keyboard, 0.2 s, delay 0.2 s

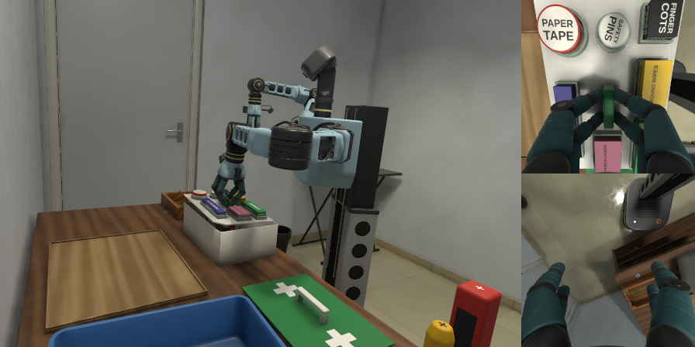R -30 112 1557, 0 100 0, 10 0 -99, 112, tips 19 -66 131, 19 66 131, -19 66 131, -19 -66 131. L -86 293 1020, -12 99 11, 86 5 51, 7, tips 19 13 130, 19 -11 131, -19 -11 131, -19 13 131. Base. Camera 439, 2 19 98, 100 -8 0

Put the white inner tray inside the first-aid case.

L> f4 w1 x7
